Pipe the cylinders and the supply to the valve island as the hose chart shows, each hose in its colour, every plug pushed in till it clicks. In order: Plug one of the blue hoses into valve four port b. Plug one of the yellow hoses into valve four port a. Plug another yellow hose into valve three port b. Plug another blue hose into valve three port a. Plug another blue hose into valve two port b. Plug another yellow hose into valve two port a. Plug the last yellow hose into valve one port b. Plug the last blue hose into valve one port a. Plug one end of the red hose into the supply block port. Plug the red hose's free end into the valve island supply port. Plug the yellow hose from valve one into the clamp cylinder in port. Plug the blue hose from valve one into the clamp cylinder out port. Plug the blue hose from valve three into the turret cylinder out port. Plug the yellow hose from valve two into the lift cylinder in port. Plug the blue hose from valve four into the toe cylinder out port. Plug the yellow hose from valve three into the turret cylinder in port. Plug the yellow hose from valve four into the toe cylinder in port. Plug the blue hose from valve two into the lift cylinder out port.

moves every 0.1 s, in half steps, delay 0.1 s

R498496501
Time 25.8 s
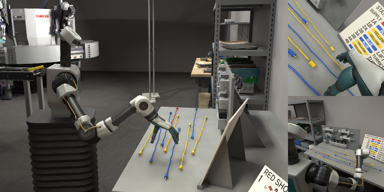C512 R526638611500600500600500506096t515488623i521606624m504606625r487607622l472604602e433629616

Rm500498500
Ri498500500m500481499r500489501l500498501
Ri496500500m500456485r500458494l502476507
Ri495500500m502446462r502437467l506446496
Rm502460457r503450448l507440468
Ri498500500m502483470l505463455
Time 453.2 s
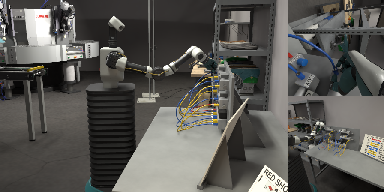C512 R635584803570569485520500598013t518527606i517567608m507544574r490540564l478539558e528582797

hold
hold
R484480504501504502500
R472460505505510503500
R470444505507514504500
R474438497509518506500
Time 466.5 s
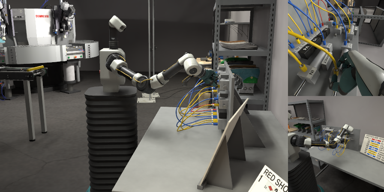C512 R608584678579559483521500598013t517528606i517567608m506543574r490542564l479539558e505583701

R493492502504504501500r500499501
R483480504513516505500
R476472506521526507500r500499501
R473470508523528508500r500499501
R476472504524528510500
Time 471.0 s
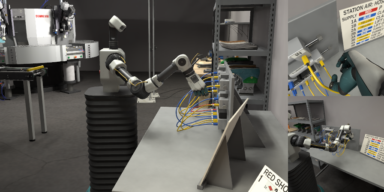C512 R586593670539576553533542416013t517528606i517567608m506543574r490540566l479539560e497590697

R506520501523530506500
R508520502523530506500
R508520502524528504500
R510520501524528504500
R512520501524530504500
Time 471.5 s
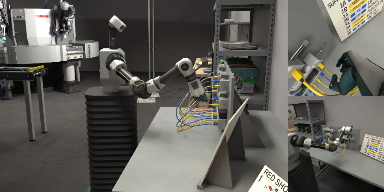C512 R589598669549566557511560421013t517528606i517567608m506543574r490540566l479539560e500590699

R516522504523530506500
R517522504524530504500
R523522506522526503500
R532520510516520502500
R532514512510512502500
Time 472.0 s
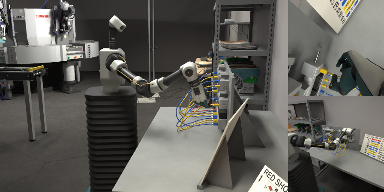C512 R596605670561556556489576436013t517528606i517567608m506543574r490540566l479539560e507589705

R516506508
hold
hold
hold
hold
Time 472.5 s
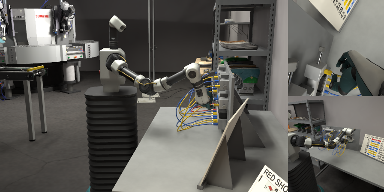C512 R599606671562555555487577437013t517528606i517567608m506543574r490540566l479539560e509588707

R499496504
R501496504
R501496504
hold
hold
R511504507498502500500
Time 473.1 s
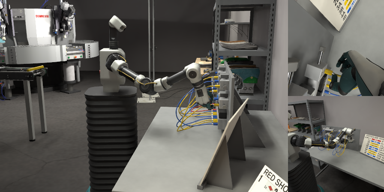C512 R599607671562556555487577437013t517528606i517567608m506543574r490540566l479539560e510587707

R525514515
R528516521
R520512519
R509508515
R499506512
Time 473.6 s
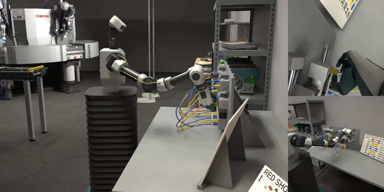C512 R605611674563556554487576437013t517528606i517567608m506543574r490540566l479539560e514587712

hold
hold
hold
R499496504t500505500i500495500
hold
Ri500495500
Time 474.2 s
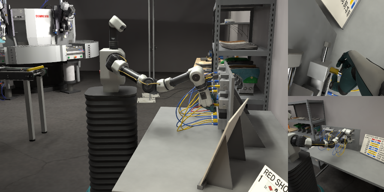C512 R605611675563556554487576437011t517528606i517566608m506543574r490540566l479539560e514587712

Ri501495500
Rt500496500i501495500
Rt500496500i501495500
Rt500498500i500499500
Rt501509497i501493496m500500499r500500499l500500499
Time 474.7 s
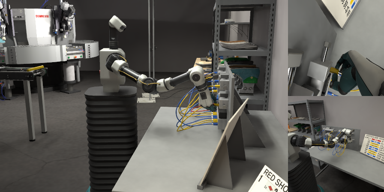C512 R605612675563556554487576437007t517529606i519558609m506543574r490540566l479539560e514587712

Rt502518492i503486490m500500497r500500497l500500497
Rt502522488i504481486l501500497
Ri504481487m500500497r500500497
Rm500500497r500500497l501501498
Rt502520488m500500497l500500498
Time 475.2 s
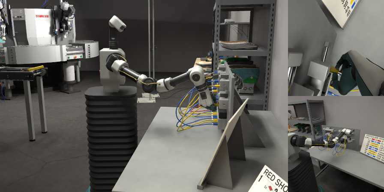C512 R605611675563556554487576437002t518533606i519557608m507543571r490540563l479539557e514587712

Rm500500497r500500497l500500498
Rm500500497r500500497l500500498
hold
Ri504480486m500500497r500501498l500501498
hold
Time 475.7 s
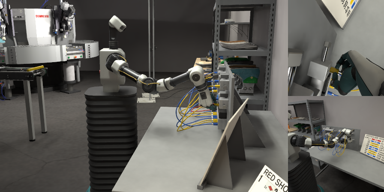C512 R605611675563556554487576437002t518534607i519557608m507543566r491540558l479540554e514587712

hold
R500496502m500501498r499501499l500501498
R503496503
R506496501
R508496500t503520487m500501500r500501499
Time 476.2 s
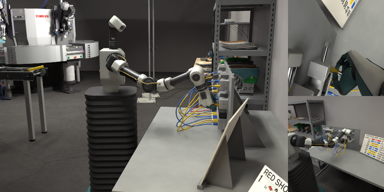C512 R605611675563556554487576437002t517534607i519557608m507544563r490541557l478542551e514587712

R510496501
R510496501
R510496501
hold
R510496501
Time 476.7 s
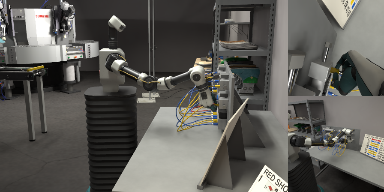C512 R606611674562556554486576437003t516534606i518558608m507545563r490542556l478542551e516585713

hold
hold
R512496501
R515496500
R516496500
hold
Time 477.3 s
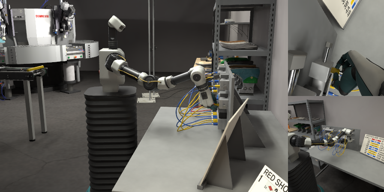C512 R606611674562556554486576437002t515534606i518558609m507545563r490542556l478542551e517584714

hold
hold
hold
R504496501t503510495i502489494
R497496503t501500500i500499500
R495498503t500498500i500502500
